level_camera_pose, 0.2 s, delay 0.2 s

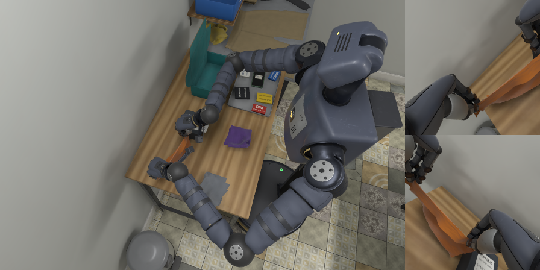R -96 1050 546, -4 100 1, -97 -4 22, 0, tips 12 40 125, 17 53 126, 4 51 126, -13 47 121, -28 49 109. L -182 1045 375, -3 100 3, 84 4 -55, 0, tips 14 -40 125, 22 -51 126, 5 -49 125, -13 -47 121, -27 -49 109. Base. Camera 1217, -1 89 46, 100 1 0
R476763387496600501403496522000t500500500i500500500m500500500r500500500l500500500 L454761344497600503584504445000t500500500i500500500m500500500r500500500l500500500 B500500500

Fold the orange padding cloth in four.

R475752389488599503403488521000t506528488i502483493m501493497 L454751345490599508580513442000t503479492i498512495m500505497
